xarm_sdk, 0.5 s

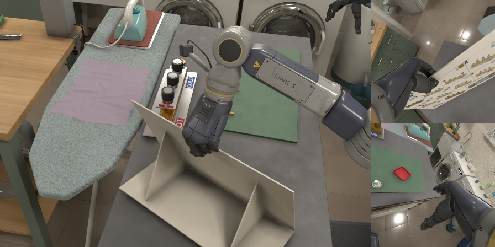R 467 -158 201, 0 0 -100, 100 0 0, 96, tips 15 -12 123, 21 106 124, 4 106 125, -13 107 122, -28 104 102. L 312 652 257, 4 -31 -95, 12 -94 31, 0, tips 15 -41 124, 24 -53 124, 6 -52 125, -10 -42 56, -22 -42 51. Base. Camera -121 1122 893, 54 -51 -67, -67 -74 3
right.set_servo_cartesian([466.9, -158.3, 200.7, -179.9, 0.1, 90.0])
right.set_gripper_position(850)
right.move_thumb(15.0, -12.0, 123.1)
right.move_index(21.1, 105.6, 124.2)
right.move_middle(4.0, 106.3, 125.3)
right.move_ring(-12.5, 106.7, 121.6)
right.move_little(-28.1, 104.4, 102.2)
left.set_servo_cartesian([312.3, 652.0, 256.6, 161.7, 0.2, 7.1])
left.set_gripper_position(0)
left.move_thumb(15.3, -40.7, 123.5)
left.move_index(23.9, -53.0, 124.4)
left.move_middle(6.2, -52.3, 125.3)
left.move_ring(-9.9, -42.4, 56.1)
left.move_little(-21.7, -41.7, 51.3)
base.move(0.0, 0.0, 0.0)

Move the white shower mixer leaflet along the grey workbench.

right.set_servo_cartesian([466.8, -158.4, 200.6, -180.0, 0.0, 90.0])
left.set_servo_cartesian([308.8, 672.0, 245.5, 161.8, 0.2, 7.1])
left.move_thumb(18.2, -67.2, 109.9)
left.move_index(20.7, -40.7, 119.0)
left.move_middle(4.9, -37.5, 116.9)
left.move_ring(-9.9, -43.2, 56.1)
left.move_little(-21.0, -40.8, 52.1)
base.move(0.1, -0.1, 0.0)
